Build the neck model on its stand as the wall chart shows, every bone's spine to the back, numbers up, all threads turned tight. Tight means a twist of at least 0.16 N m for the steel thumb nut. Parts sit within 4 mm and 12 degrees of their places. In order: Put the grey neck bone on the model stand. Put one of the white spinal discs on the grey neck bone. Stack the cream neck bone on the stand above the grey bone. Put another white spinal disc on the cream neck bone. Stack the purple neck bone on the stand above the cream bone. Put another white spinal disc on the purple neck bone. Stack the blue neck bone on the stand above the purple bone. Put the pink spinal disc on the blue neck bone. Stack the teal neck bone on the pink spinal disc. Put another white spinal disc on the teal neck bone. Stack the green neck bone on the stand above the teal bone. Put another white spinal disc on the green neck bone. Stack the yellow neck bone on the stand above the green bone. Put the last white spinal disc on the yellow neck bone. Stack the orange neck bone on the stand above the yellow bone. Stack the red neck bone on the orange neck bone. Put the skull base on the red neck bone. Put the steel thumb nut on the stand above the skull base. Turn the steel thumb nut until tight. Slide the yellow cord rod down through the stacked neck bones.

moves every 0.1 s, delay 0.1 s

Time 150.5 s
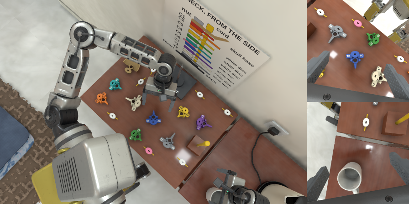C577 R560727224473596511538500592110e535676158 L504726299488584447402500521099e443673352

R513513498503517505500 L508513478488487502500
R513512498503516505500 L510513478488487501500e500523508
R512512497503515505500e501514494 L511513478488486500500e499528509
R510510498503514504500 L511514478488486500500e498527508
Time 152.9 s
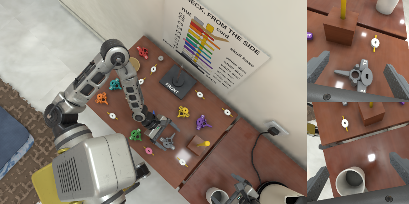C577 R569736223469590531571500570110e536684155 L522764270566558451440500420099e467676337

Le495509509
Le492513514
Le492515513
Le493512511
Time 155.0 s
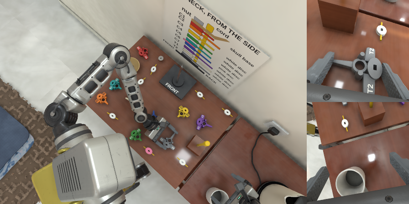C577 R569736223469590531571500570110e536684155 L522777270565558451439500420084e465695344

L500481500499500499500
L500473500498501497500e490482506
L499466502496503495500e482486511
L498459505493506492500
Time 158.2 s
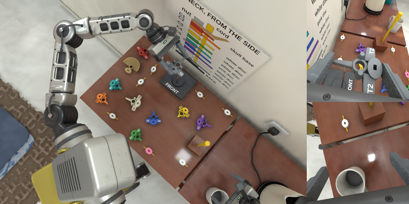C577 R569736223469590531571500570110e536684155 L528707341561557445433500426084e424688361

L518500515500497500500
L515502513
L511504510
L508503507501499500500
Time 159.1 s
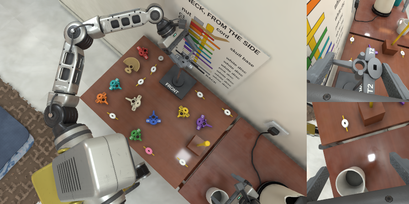C577 R569736223469590531571500570110e536684155 L535708348562558447435500424084e432687360

L500503501499498499500
L500508501500498500500
L500512500
L500515500
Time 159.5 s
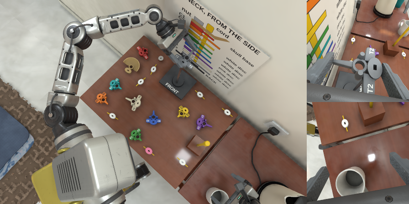C577 R569736223469590531571500570110e536684155 L535710348564557448437500422084e431688360

L500517500
L500520501
L500523501
L500530501e498508501
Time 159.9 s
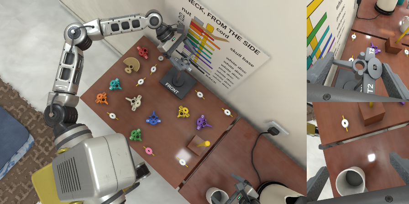C577 R569736223469590531571500570110e536684155 L535717348564557448437500422084e430691361

L500539501
L500545501
L500550501
L500552501
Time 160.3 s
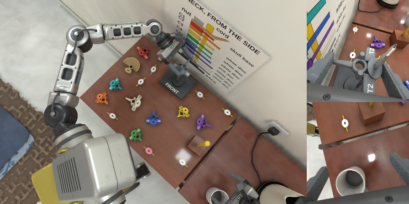C577 R569736223469590531571500570110e536684154 L535733348564557448437500422084e430697362

L500552501
L500547501
L500541501e503527496
L500535501e504525496
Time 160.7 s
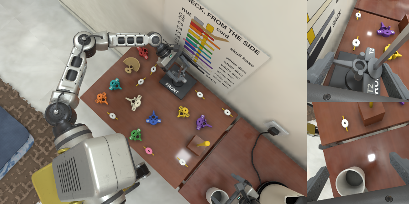C577 R569736223469590531571500570110e536684155 L535755348564557448437500422084e432708361

L500528501
L500519501
L500512501500500500515
L500507501
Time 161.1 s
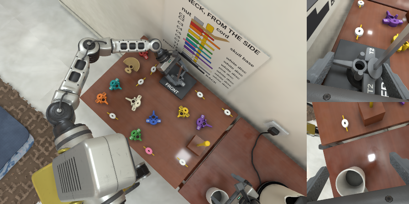C577 R569736223469590531571500570110e536684155 L535768348564557448437500422084e433716359

hold
hold
hold
hold
L493491506
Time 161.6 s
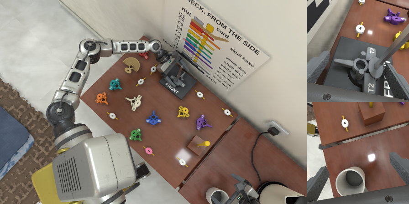C577 R569736223469590531571500570110e536684155 L535769348564557448437500422099e434717359

L486482511
L483479513502500503500
L483483511505501506500
L484489507508503509500
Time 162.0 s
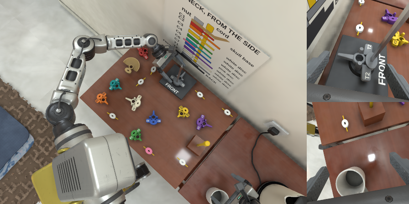C577 R569736223469590531571500570110e536684155 L529762352562560449437500422099e429713361

L484495503511503512460
L484498500512504514460
L483500498512505514460
L483501497512506513481
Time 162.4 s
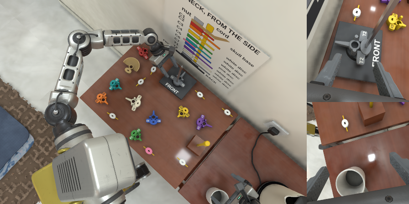C577 R569736223469590531571500570110e536684155 L521760353544580459432500427059e427703362

L482500496512507512500
L482500495512509511500e505485499
L482500495512511510500e505486499
L482500495511513509500e502490499
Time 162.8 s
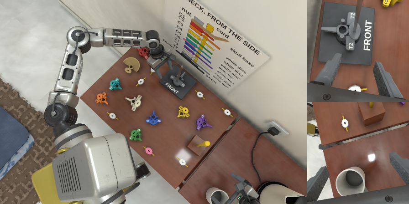C577 R569736223469590531571500570110e536684155 L514760352528591469424501434056e428699362

L482500495509514507500e502491499
L482499494507516505500
L483497494506517504500
L484498495504518502500
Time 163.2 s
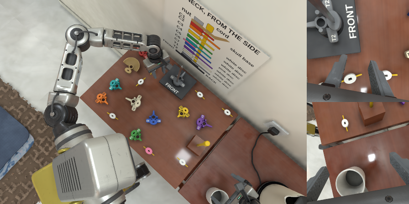C577 R569736223469590531571500570110e536684155 L507760349513596477412500453040e429695362

L485498495503518501500
L486496495501518501500
L487495495499519500500
L487495496498519500500
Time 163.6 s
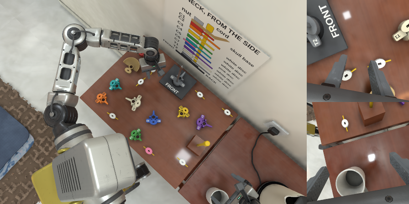C577 R569736223469590531571500570110e536684155 L500759347505597478402500479040e426694362

L487495497497518500500
L488494498495518500500
L488495498494517501500
L488497499493517501500e500500500
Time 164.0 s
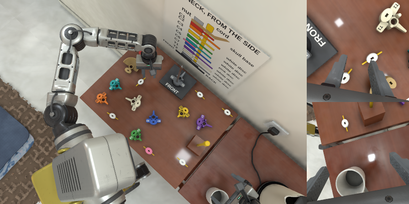C577 R569736223469590531571500570110e536684155 L495756346498596472400500507040e424695362

L488499500492517502500e502501500
L489502500491516502500e505504500
L489505499491516503500e507504499
L490507499491516504500
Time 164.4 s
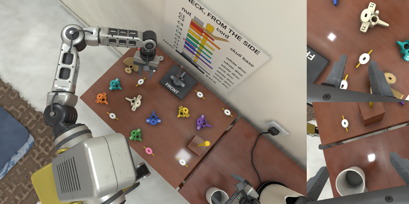C577 R569736223469590531571500570110e536684155 L489756345488592462405501532040e424695362

L491507499491515505500
L492508499490515505500
L492509499490515506500
L493509499491514507500
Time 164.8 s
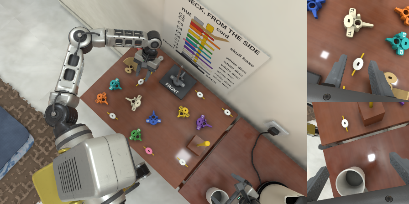C577 R569736223469590531571500570110e536685155 L485760345469583453417501555040e432699361

R500500500 L494509499491513507500
L495508500492511507500
L496507500494510506500
L498505500496508505500
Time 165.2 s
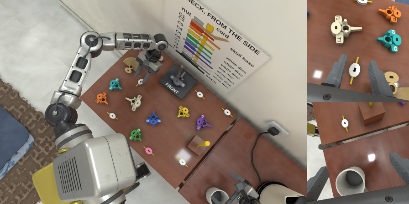C577 R569736223469590531571500570110e536685155 L483764345453573450428501569040e441704359

L498504500497506504500
L499502500498503502500
hold
hold
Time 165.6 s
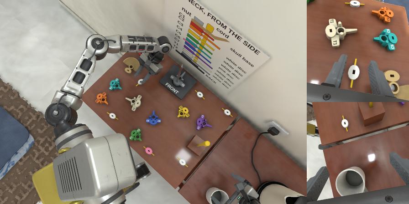C577 R569736223469590531571500570110e536685155 L482765345448569450432500573040e444705358

L500512500
L500524500
L500526500
L500521500e506506496
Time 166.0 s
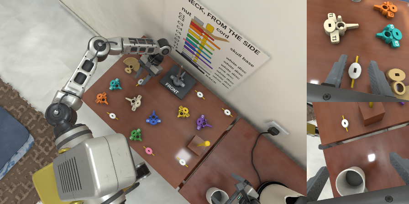C577 R569736223469590531571500570110e536685155 L482772345448569450432500573040e445709357

L500515500e505504497
L500510500
hold
hold
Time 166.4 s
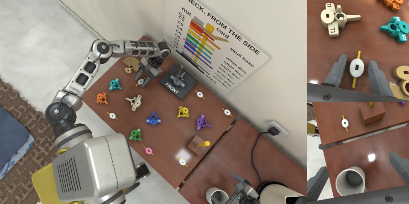C577 R569736223469590531571500570110e536684155 L482777345448569450431500573040e447711356

L500500500500500500471
hold
hold
hold
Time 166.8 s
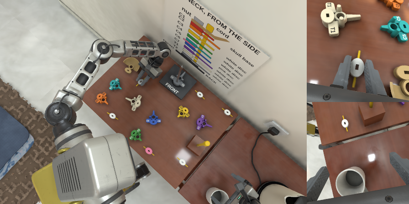C577 R569736223469590531571500570110e536684155 L482777345448569450431500573024e447711356

L500498500
L500490500
L501482500
L501478500501497499500
L502476499501493499500
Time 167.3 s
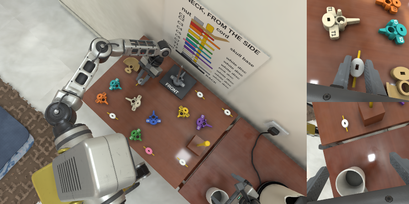C577 R569736223469590531571500570110e536684155 L483772345448570450431500573024e444708357

L505475497501488499500
L508476495501484499500
L510476494501482499500
L512475493501481499500e487488505
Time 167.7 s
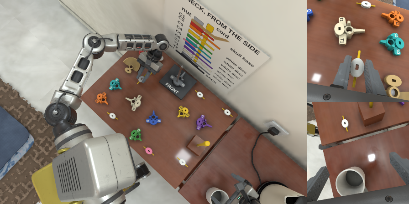C577 R569736223469590531571500570110e536684155 L485763343458571444420500560024e440704359

Re500498501 L513475493501481500500e488487504
L514476494500481500500e489490503
L514476494500481499500e487490503
L514475494500482499500e488491503
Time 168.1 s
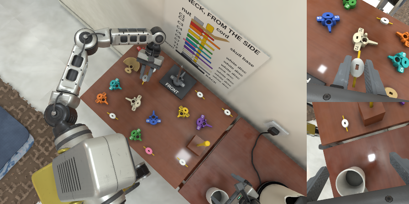C577 R569736223469590531571500570110e536684155 L490752341475572436406500535024e434699361

Re500504499 L513475495500482500500e487492503
L514475495500481500500
L514474496500481500500
L514473497499482500500
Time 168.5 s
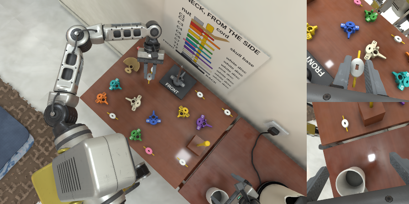C577 R569736223469590531571501570110e536685154 L496741338495573432400500508024e429695362

L515473497499482500500
L516473498499481500500
L516472499499481499500
L516471500498482499500
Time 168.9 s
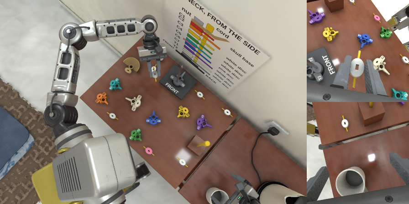C577 R569736223469590531571500570110e536684154 L503729337514572432402500479024e424692362

L517470501498482499500e493486498
L519470502499482500500e498487498
L523470504499481500500e503489498
L527473506499481499500e505488497
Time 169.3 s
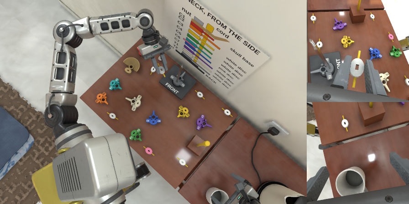C577 R569736223469590531571500570110e536685155 L510716337533571437411500454024e422687361

L530478507499483499500e510488496
L531485506500484499500e514490496
L529494506500486499500e512492496
L524501506500489499500e511496497
